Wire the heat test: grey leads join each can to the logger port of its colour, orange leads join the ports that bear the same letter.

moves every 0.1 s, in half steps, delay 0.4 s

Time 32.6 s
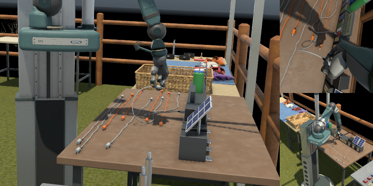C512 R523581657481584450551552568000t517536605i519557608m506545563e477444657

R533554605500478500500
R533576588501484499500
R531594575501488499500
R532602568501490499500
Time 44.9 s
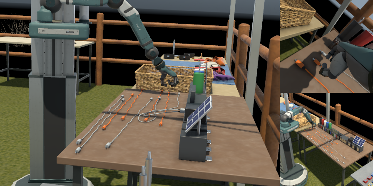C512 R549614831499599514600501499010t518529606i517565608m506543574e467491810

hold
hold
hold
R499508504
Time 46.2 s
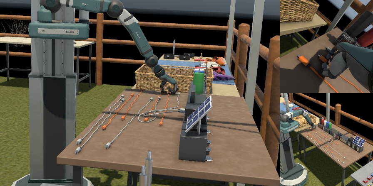C512 R550624833500599515600500500010t518529606i517565608m506543574e467503811

R499504499
Ri501495500
Ri500495500
Ri500495500
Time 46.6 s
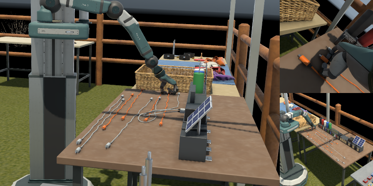C512 R550625833500599515600500500010t518529606i518565608m506543574e467504811

Rt500501498i501497498
Rt501511494i502490493m500500498
Rt502519489i504483488m500500497
R500496500t502520488i504482488m500500497
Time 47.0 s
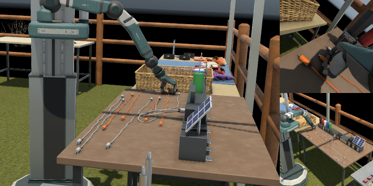C512 R550625833500599515600500500003t518533606i518559608m506543574e467504811

R500488500t502521488i504481488m500500497
R500472500t503521488i504480488m500500497
R496456499504506501500m500500497
R485442489513522507500i504480486m500500497
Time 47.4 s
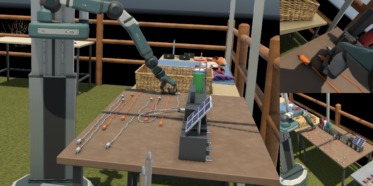C512 R549626833500599515600500500000t518535604i519556606m507543572e467505811

R472436477522536512500
R464442469526544516500m500500497
R458452466528548517500
R456460465529550516500
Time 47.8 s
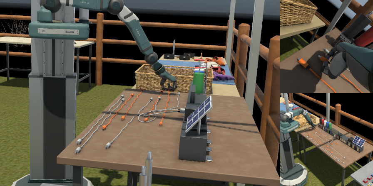C512 R549618833500598517600501496000t518536605i519556607m507543568e467499811

R455464463527552515500m500501498
R456468465526552516500
R456470465526552516500
R456470468525552515500
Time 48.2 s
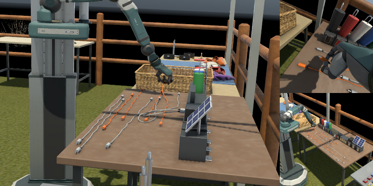C512 R541606827498593537592516465000t518536605i519556607m507543565e466482808

R455470469523552513500
R456470468523552513500
R454468468522554515500
R451466468520554513500
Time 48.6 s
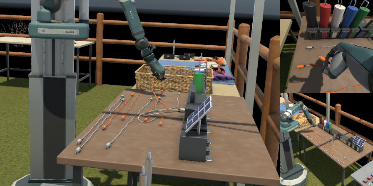C512 R531599820507584554569535437000t517536605i519556607m507544563e464470804

R451466468520554513500
R448462465519554512500
R446462464517552511500
R452466469513544509500
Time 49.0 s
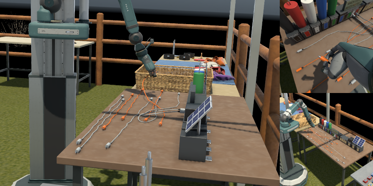C512 R522592813523575562536553423000t517536605i519556607m507544563e460460800

R464474477509530508500
R481486488504514504500
R496496496501504501500
hold
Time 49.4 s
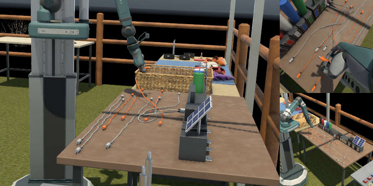C512 R511583806542569559500565424000t517536605i519556607m507544563e453449797

hold
hold
hold
B504500500
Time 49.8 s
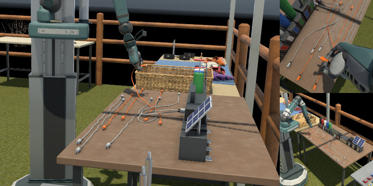C512 R508581803546569556490567426000t517536605i519556607m507544563e450445796

B510500500
B517500500
B524500500
B531500500
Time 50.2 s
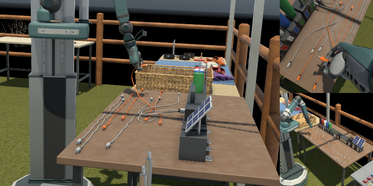C512 R508581803546569556490567426000t517536605i519556607m507544563e450445796

B538500500
B544500500
B549500500
R499500499 B554500500
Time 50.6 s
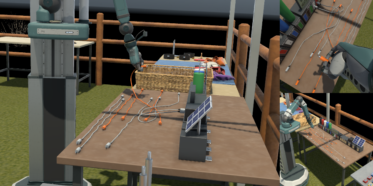C512 R509581795546569556490567426000t517536605i519556607m507544563e451445789

B559500500
B562500501
B566500501
B568500500
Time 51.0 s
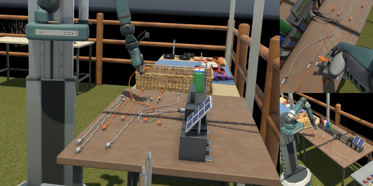C512 R512581775546569556490567426000t517536605i519556607m507544563e453445771

B570500500
B571500500
B572500500
B572500500
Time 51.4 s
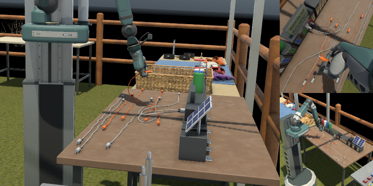C512 R515581747545569556491567426000t517536605i519556607m507544563e457445744

B571500500
B569500500
B566500500
B563500500
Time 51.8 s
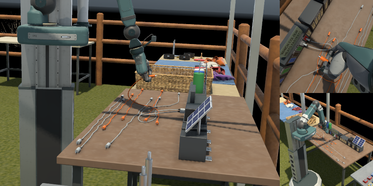C512 R519581716545569556491567426000t517536605i519556607m507544563e460445713

B560500500
B555500500
B550500500
B545500500
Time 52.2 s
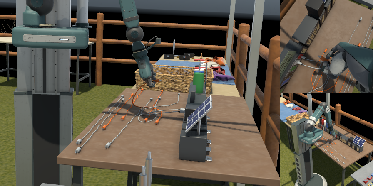C512 R523581687545569556491567426000t517536605i519556607m507544563e464445683

Rt505521488i505480485m500501500 B539500500
B533500500
B526500500
B519500500
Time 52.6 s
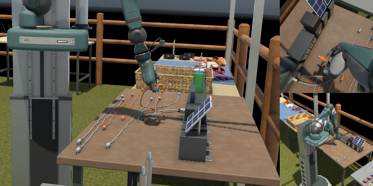C512 R526581663545569556491567426000t517536605i519556607m507544563e467445658

B512500500
hold
hold
hold
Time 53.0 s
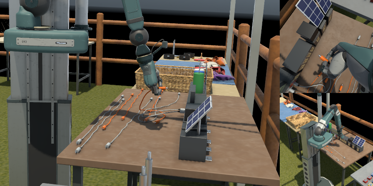C512 R527581650545569556491567426000t519536606i519556607m507545563e469445643

hold
hold
hold
hold
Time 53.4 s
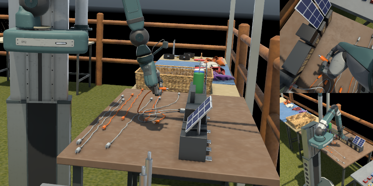C512 R528581648545569556491567426000t519536606i519556607m507545563e470445640

R501520501
R504542501
R509564503
R513582504
